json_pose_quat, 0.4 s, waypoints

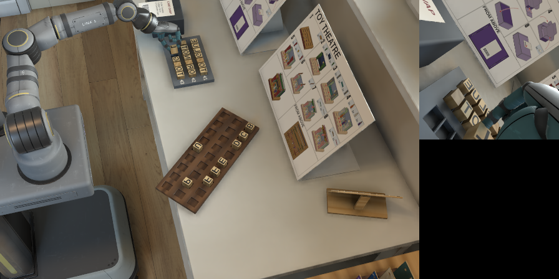R 502 317 58, 16 -20 -97, 99 1 16, 9, tips 14 24 104, 14 54 105, 6 38 53. Base. Camera 290 -796 1255, 16 52 -84, 97 -26 3
{"arm": {"position": [0.502, 0.317, 0.058], "rotation": [0.128, 0.703, 0.699, -0.013], "gripper": 0.009, "thumb": [0.014, 0.024, 0.104], "index": [0.014, 0.054, 0.105], "middle": [0.006, 0.038, 0.053]}, "base": [0.000, 0.000, 0.000]}

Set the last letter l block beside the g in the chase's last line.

{"arm": {"position": [0.502, 0.317, 0.045], "rotation": [0.157, 0.705, 0.691, 0.008], "gripper": 0.000, "thumb": [0.015, 0.034, 0.101], "index": [0.015, 0.045, 0.102]}}
